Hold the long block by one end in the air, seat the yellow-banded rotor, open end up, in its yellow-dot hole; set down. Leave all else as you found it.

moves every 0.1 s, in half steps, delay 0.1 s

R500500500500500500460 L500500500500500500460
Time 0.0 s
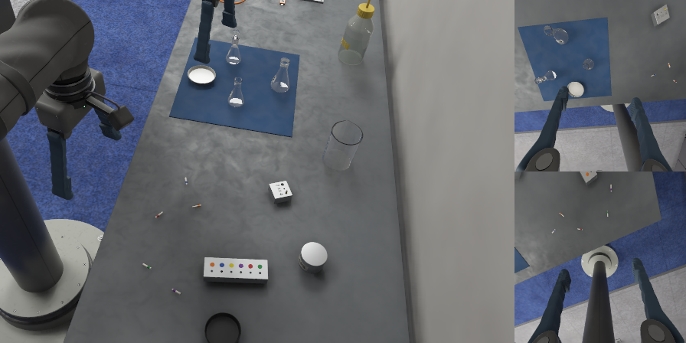C551 R450656372500600500464500407124e414599296 L497652456500600500464500407124e464601532

R507502497498498496460 L507502491500502500460
R518508492499496492460 L517506478499506498460
R536514483498492486460 L531514454498512496460
R552522474497490482460 L544520436497516497460
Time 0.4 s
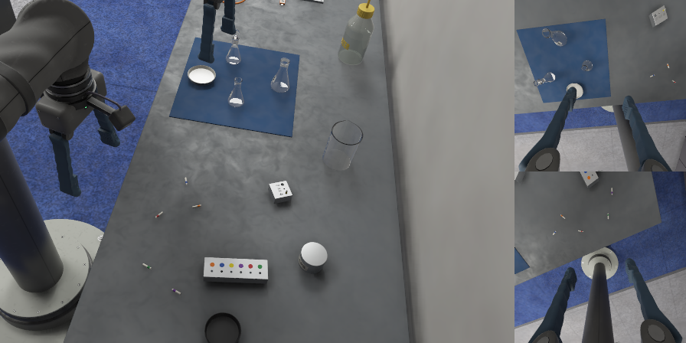C551 R453657371504600499466501406082e414599296 L499653453501600500461500408079e466602529

R567528468497488477500 L558526417497518497460
R578534463496486476500 L568532404496518495460
R583536461496486476500 L573536395498518494471
R585538460496486476500 L574540393497518493500
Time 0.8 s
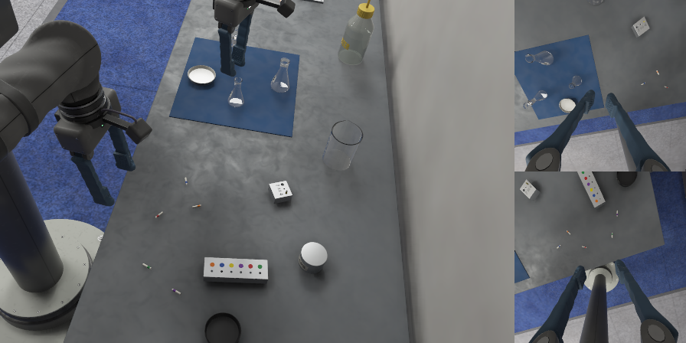C551 R465662365517599498474503404060e412601294 L510658438502600498452499412010e473606514

R585540460495486474500 L574542393497520493500
R583544461495486474500 L575544395495520493500
R584546462495486474500 L574548393495520493500e520550383
R582548463495488474500 L573554395495518493500
